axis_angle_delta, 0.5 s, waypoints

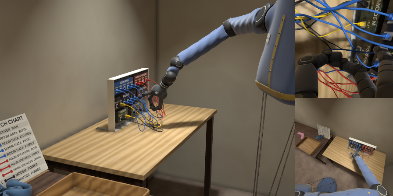R 655 -780 946, 50 -27 -82, 73 -39 57, 25, tips 0 -15 159, 15 91 178, -15 -26 155. Base. Camera 765 1569 1573, -4 -97 -23, -100 4 0

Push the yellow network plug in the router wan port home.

position: 0.8 -0.4 -0.3; gripper: 4.5; thumb: 0.0 -1.9 0.8; index: 0.0 0.0 0.0; middle: 0.0 0.2 -0.5
base: 0.0 0.0 0.0
